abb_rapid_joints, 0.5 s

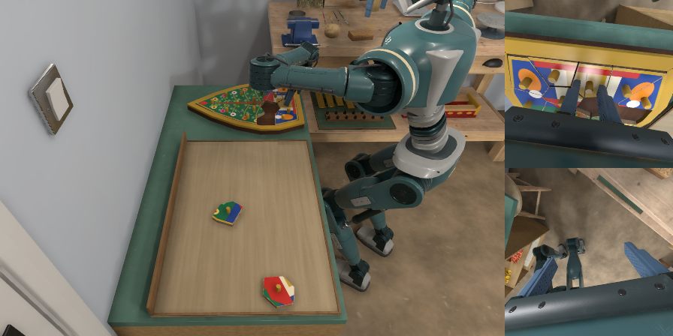R joints -12 122 31 113 -55 91 -144, 356 -323 290, 0 0 -100, 0 -100 0, 110. L joints 89 34 -102 116 -110 87 -59, 420 128 50, 23 16 -96, -59 81 0, 28. Torso joints 300. Base. Camera -256 1040 801, 49 -51 -71, -73 -69 0
T_ROB_R: MoveAbsJ [-12.4,122.0,31.2,113.4,-55.1,91.1,-143.9], vmax, fine, tool0;
T_ROB_R: g_MoveTo 110.0;
T_ROB_L: MoveAbsJ [89.1,33.6,-101.8,116.3,-110.5,87.5,-58.6], vmax, fine, tool0;
T_ROB_L: g_MoveTo 28.2;
Set_torso [300.4];
Set_base [0.0,0.0,0.0];

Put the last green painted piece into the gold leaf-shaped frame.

T_ROB_R: MoveAbsJ [-12.4,122.1,31.3,113.5,-55.0,91.1,-143.8], vmax, fine, tool0;
T_ROB_L: MoveAbsJ [92.7,40.8,-99.4,122.3,-106.3,90.0,-59.6], vmax, fine, tool0;
Set_base [-0.1,0.0,0.0];
